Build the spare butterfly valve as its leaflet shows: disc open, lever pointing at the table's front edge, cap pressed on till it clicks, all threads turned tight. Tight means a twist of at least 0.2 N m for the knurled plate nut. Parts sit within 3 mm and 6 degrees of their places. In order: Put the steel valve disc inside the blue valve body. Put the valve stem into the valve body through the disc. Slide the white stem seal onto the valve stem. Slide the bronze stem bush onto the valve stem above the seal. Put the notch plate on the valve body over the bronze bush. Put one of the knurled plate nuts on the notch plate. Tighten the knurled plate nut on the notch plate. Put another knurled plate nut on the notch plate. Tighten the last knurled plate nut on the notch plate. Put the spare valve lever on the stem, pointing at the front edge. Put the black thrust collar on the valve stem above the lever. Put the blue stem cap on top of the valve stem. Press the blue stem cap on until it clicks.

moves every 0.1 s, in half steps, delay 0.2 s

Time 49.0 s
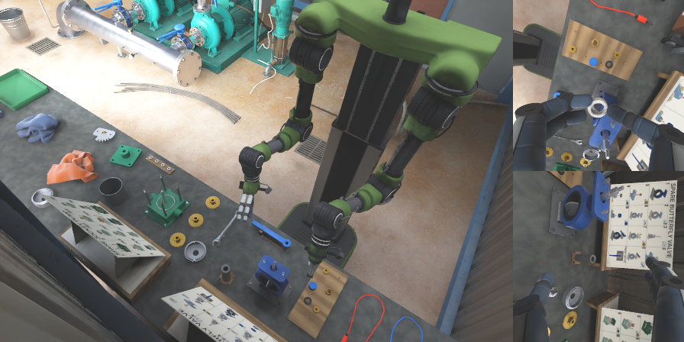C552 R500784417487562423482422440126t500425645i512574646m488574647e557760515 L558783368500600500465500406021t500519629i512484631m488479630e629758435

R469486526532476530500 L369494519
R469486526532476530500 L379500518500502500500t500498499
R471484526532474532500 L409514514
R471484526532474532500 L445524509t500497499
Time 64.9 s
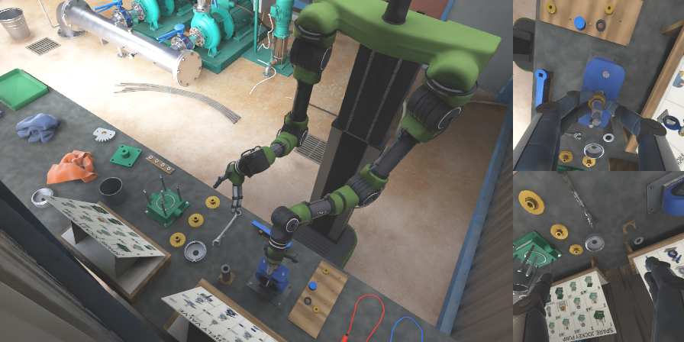C552 R480777433465587465557491419126t500425645i512574646m488574647e551760506 L528797371503600500458501409016t500517645i512485647m488484646e609751428

L502502502
hold
hold
Lt500495499i500506498m500505499
Lt500499500i500501500m500501500
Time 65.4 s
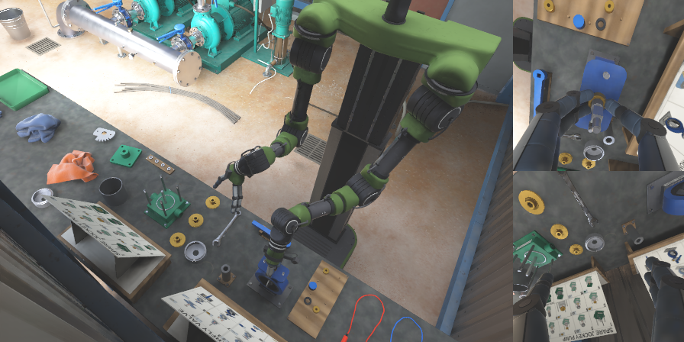C552 R480777433465587465557491419126t500425645i512574646m488574647e551760506 L528798371503600500457501410016t500517645i512485647m488484646e609752428

L502496502t500501500i500498500m500498500
L502494502t500502500i500497500m500497500
L502478500t500503500i500496500m500496500
L502458500t500508500i500490500m500492500
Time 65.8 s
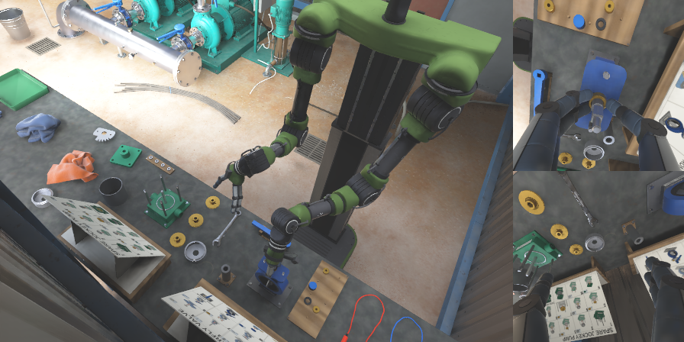C552 R480777433465587465557491419126t500425645i512574646m488574647e551760506 L528798371503600500457501409019t500519645i512484647m488483647e609752428

L502432500t500508500i500490500m500491500
L504414501i500493499
L514406496498500502500t500503500m500497500
L531412490494500503500
